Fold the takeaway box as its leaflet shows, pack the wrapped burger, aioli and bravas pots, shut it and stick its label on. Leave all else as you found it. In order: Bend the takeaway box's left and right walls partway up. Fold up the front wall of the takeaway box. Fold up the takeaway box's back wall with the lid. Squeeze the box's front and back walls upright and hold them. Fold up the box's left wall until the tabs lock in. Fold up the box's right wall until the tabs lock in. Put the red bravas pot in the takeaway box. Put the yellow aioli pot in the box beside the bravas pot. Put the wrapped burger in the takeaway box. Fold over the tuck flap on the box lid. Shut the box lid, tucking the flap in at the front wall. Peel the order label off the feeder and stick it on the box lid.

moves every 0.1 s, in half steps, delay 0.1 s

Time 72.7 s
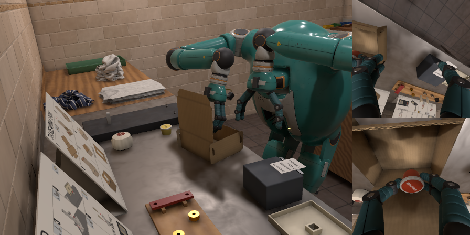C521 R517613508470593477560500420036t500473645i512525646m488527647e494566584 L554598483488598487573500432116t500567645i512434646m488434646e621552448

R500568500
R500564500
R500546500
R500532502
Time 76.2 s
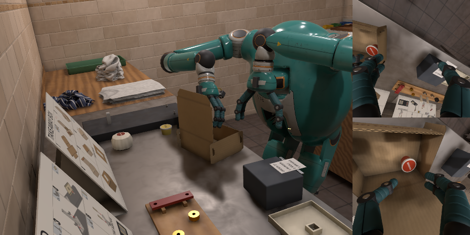C521 R518609510495586449567465434057t500462645i512536647m488536647e486571605 L554598483488598487573500432116t500567645i512434646m488434646e621552448

R495482506
hold
R500500500
hold
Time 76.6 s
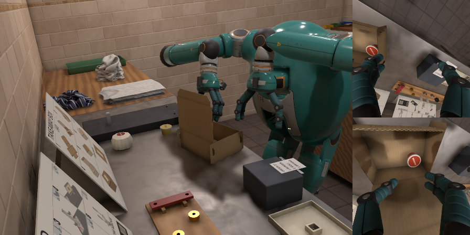C521 R517604512487590458566476429057t500462645i512536647m488536647e487565600 L554599484488598487573500432116t500567645i512434646m488434646e621553448

R495498510502506500500t500492500i500508500m500508500
R487500527504516496500
R477500550507528493500t500494500
R467500571511540491500
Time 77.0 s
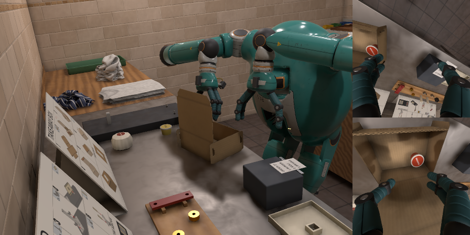C521 R515604516485591461560476423070t500456645i512542647m488543647e487565602 L554598483488598487573500432116t500567645i512434646m488434646e621552448

R462500583515546489500e491482551
R459500588515550487500
R457500588515550487500
R456502584515550487500
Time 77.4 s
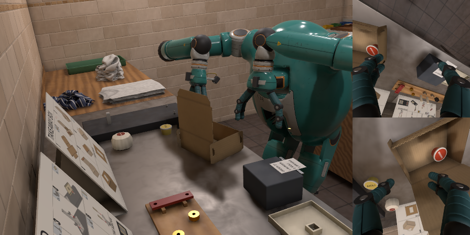C521 R506604534482595476528481406072t500455645i512544647m488544647e485562613 L554598483488598487573500432116t500567645i512434646m488434646e621552448

R450500576515550487500
R446500563515550487500
R445500545515542489500
R454502524511530493500
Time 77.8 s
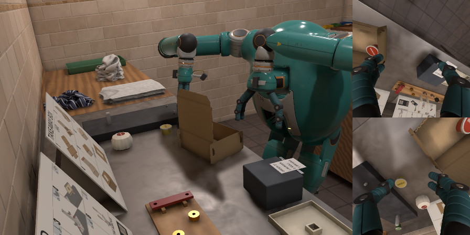C521 R495604549485599493490491401072t500455645i512544647m488544647e484560624 L554598484488598487573500432116t500567645i512434646m488434646e621552448

R459504508509524495500
R458508502506522497500
R455518508504518496500
R452536519504514496500
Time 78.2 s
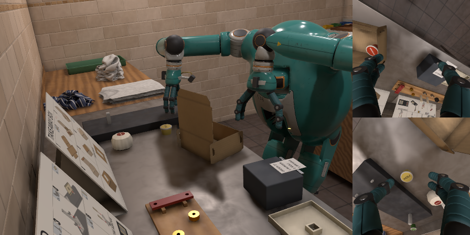C521 R486605551489599501473498404072t500455645i512544647m488544647e484560624 L554598483488598487573500432116t500567645i512434646m488434646e621552448

R455546526504510498500
R467546527
R482534520
R493516509
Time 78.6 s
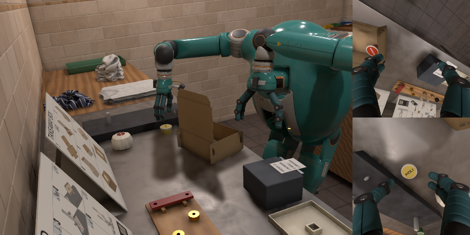C521 R477615557490599504467500406072t500455645i512544647m488544647e484564628 L554598484488598487573500432116t500567645i512434646m488434646e621552448

hold
R500500500
hold
R500510502t500505500i500495500m500495500
R502528502e499506506
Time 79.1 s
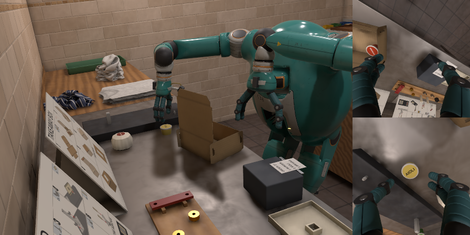C521 R477616557490599503467500406072t500455645i512544647m488544647e485564630 L554598483488598487573500432116t500567645i512434646m488434646e621552448

R502544504t500505500i500495500m500495500e499512506
R502550502t500505500i500495500m500495500
R500548502t500505500i500495500m500495500
R500544500t500505500i500495500m500495500
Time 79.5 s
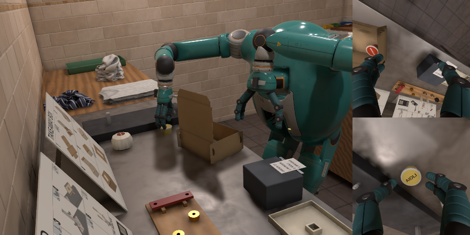C521 R477625558490599504467500406059t500462646i512537647m488538647e484567631 L554598484488598487573500432116t500567645i512434646m488434646e621553448

R500532500t500505500i500495500m500495500
Rt500505500i500495500m500495500
Rt500505500i500495500m500494500
Rt500505500i500495500m500494500
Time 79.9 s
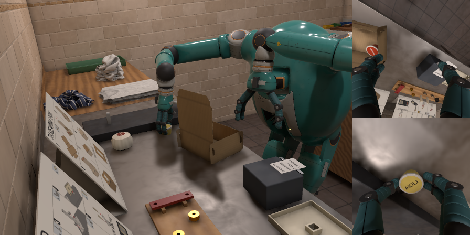C521 R477630558490599504467500406047t500468646i512532647m488532647e485570631 L554598483488598487573500432116t500567645i512434646m488434646e621553448

Rt500505500i500495500m500494500
Rt500505500i500494500m500494500
Rt500500499i500494500m500499500
Rt500504499i500498499m500497499
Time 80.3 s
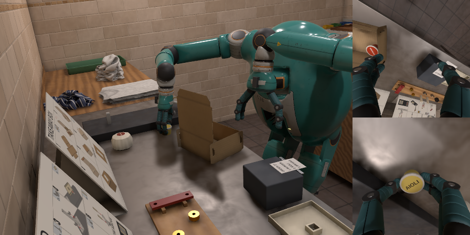C521 R477630558490599503467500406039t500471646i512527647m488527647e485570631 L554598483488598487573500432116t500567645i512434646m488434646e621553448

Rt500509498i500495498m500493498
Rt500515496i500492497m500490497
Ri500490497m500490497
Rt500513496i500489497m500489497
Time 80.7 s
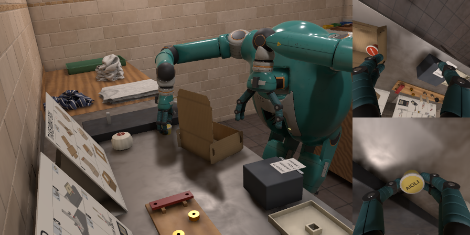C521 R477630558490599503467500406036t500474645i512526646m488526647e485570631 L554598484488598487573500432116t500567645i512434646m488434646e621553448

hold
hold
R502478500
R504454498
R504428498
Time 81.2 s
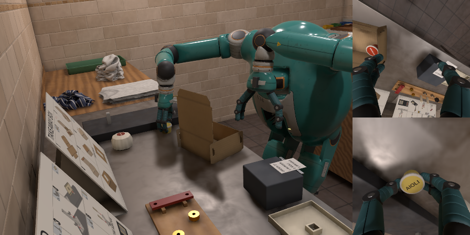C521 R478627558490599503467500406035t500474645i512526646m488526647e485570631 L554598484488598487573500432116t500567645i512434646m488434646e621553448

R508414497500498500500
R521416494500494500500
R535432489500488500500
R546456484500480500500
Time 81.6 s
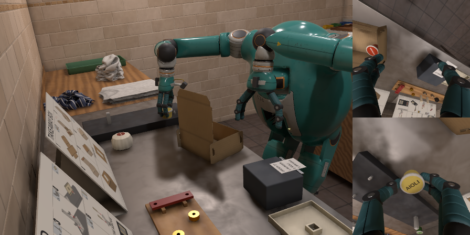C521 R481610557490599503470500405035t500474645i512526646m488526647e484563630 L554598484488598487573500432116t500567645i512434646m488434646e621553448

R550478483500478500500
R544492484502480498500e500492482
R536498483502482498500
R545502472500476500500
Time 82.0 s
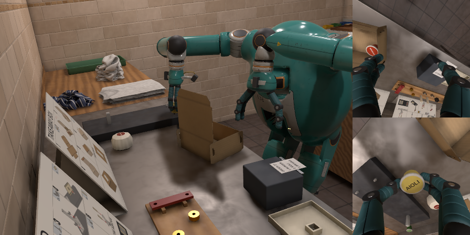C521 R490605554490599502485500401035t500474645i512526646m488526647e484560626 L554598483488598487573500432116t500567645i512434646m488434646e621553448

R560504460500468500500
R572500439500458500500e503484432
R582500422500450498500e508480412
R583500412500448498500e516492399
